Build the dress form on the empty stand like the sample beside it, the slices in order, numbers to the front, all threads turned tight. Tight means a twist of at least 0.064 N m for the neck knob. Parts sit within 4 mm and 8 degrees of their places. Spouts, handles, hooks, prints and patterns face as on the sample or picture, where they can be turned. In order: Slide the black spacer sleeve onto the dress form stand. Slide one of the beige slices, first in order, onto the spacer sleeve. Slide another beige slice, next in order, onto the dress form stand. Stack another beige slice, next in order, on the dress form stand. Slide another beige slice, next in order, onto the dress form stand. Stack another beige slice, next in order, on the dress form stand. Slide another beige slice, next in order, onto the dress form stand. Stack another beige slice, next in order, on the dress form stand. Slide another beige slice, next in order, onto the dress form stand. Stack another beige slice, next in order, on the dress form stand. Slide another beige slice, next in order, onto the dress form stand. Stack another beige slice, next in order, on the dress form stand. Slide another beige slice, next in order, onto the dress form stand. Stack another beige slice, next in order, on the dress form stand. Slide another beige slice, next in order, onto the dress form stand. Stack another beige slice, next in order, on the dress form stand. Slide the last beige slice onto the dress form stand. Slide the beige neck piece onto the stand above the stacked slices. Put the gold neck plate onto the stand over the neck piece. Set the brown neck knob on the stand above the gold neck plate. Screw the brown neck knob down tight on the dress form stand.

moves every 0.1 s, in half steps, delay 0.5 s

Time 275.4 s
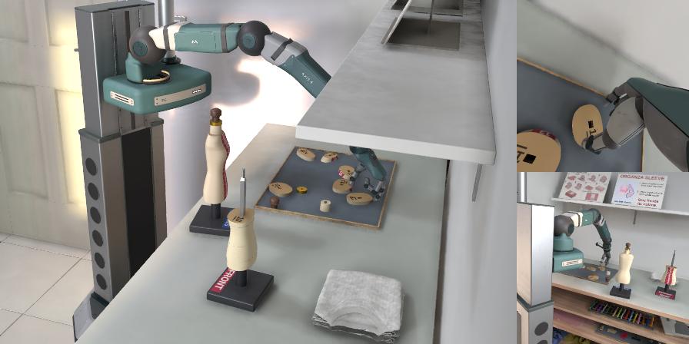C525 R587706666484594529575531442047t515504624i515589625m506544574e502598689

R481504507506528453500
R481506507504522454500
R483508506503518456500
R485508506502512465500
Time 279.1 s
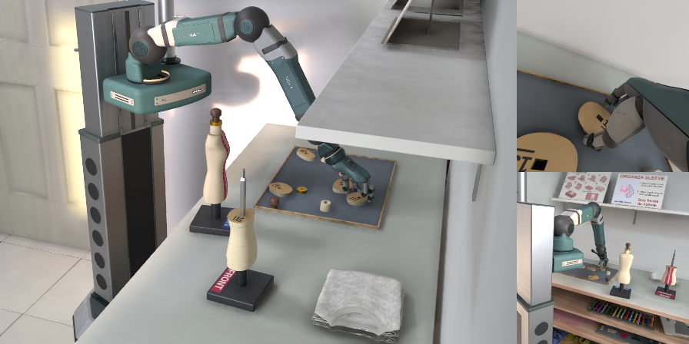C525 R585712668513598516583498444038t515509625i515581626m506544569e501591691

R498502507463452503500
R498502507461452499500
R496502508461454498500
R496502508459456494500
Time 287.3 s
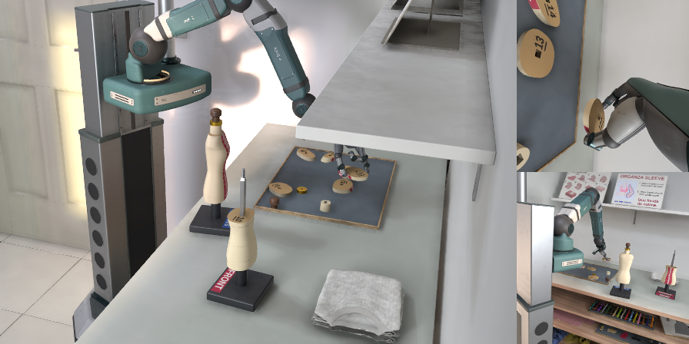C525 R576684657522577441594499533037t515511625i515581626m506544568e491569693

R444452412500518500500
R446452411501518502500
R446452413501518502500
R445452414500518500500
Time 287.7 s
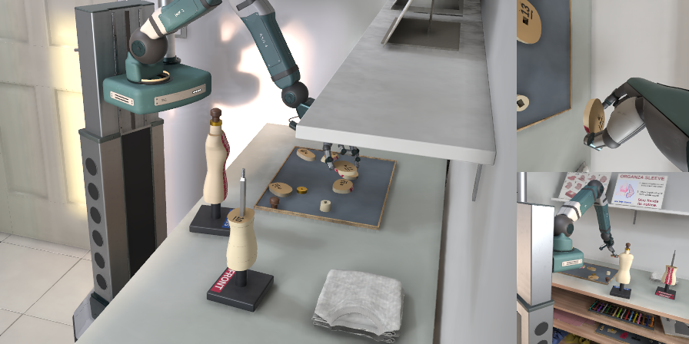C525 R566674642515578439597499523037t515511625i515581626m506544568e484562689

R445450414500518500500
R445450414500518500500
R445452414500518500500
R445452414498518501500
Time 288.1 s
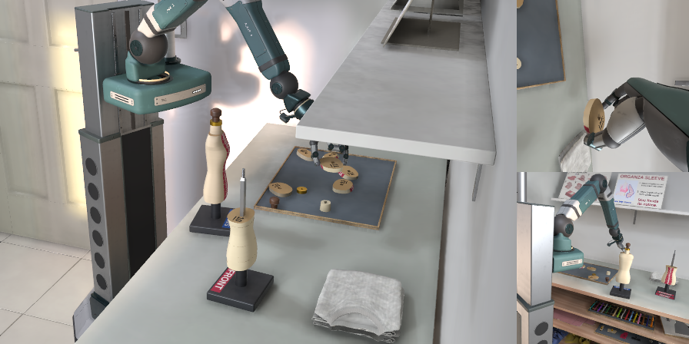C525 R554664624507578438600499509037t515511625i515581626m506544568e475555684

R445452414498516501500
R445452414500516500500
R443452415500518500500
R443452415500516500500
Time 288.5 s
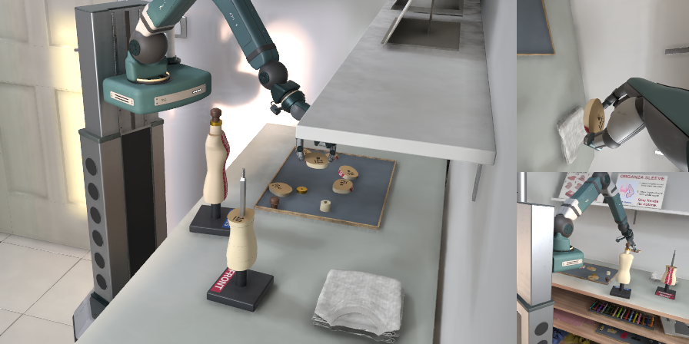C525 R543654606498578438600499496037t515511625i515581626m506544568e467551680

R443454415500516500500
R442458413500516500500
R441464411500516500500
R442472413500514500500
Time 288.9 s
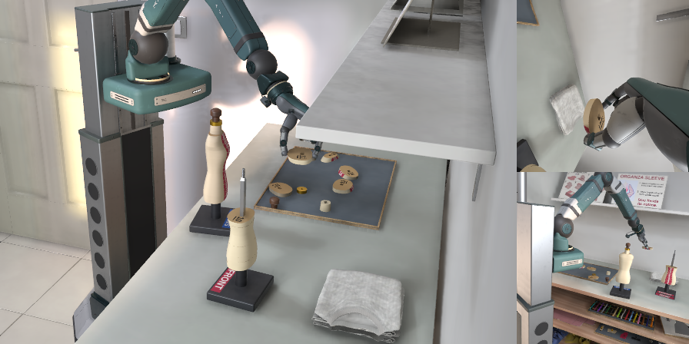C525 R529642586490578438598499482037t515511625i515581626m506544568e459549676

R446482424498514501500
R453492436498510501500
R465498453500508500500
R478500470500506500500
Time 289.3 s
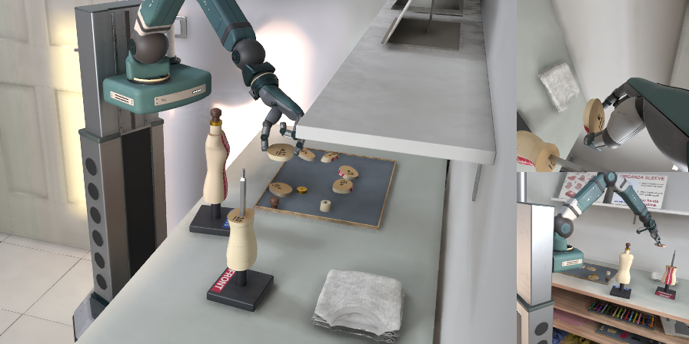C525 R517633568482578440595499470037t515511625i515581626m506544568e455550671

R488500485t501504500
R496500495
hold
R500500500
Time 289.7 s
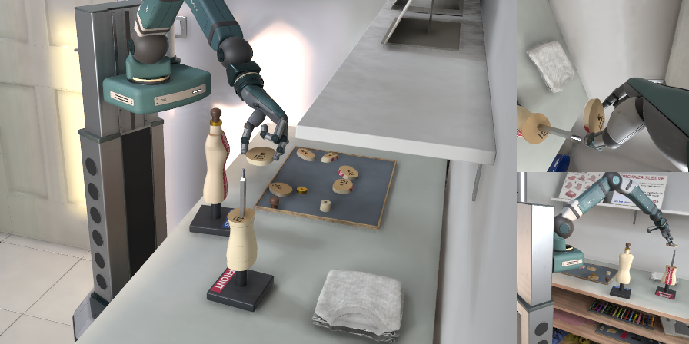C525 R507631554477578442593499462037t515511625i515581626m506544568e453554665

R498500501
R488500502500502500500
R477500502500504500500
R471500502500504500500
